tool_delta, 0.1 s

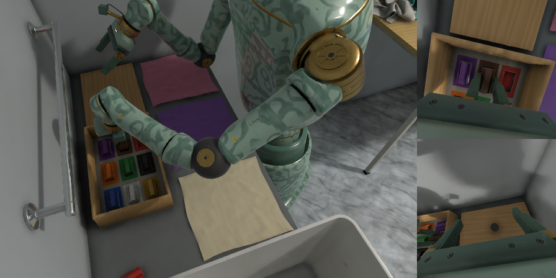R -343 605 763, -72 65 -27, -35 -1 94, 110. L -275 734 539, -14 97 21, 95 6 31, 25. Base. Camera 782, 0 81 59, 100 1 0

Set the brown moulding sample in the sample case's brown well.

R500500500 L499500504499500500495
